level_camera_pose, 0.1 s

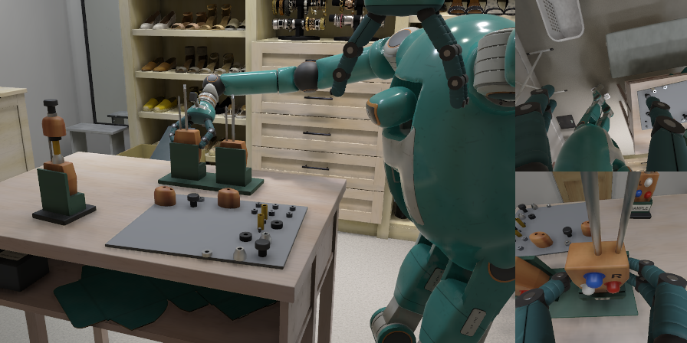R -200 352 1355, -27 60 -75, -94 0 34, 68, tips 0 -44 145, 12 41 146, -12 39 146. L 169 85 591, 1 100 0, -85 1 52, 126, tips 0 75 145, 12 -74 147, -12 -74 147. Base. Camera 466, 0 31 95, 100 0 0
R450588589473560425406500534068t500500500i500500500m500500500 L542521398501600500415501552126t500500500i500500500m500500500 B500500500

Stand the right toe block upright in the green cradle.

R450589589473560425406500534053t500530494i500476496m500476495
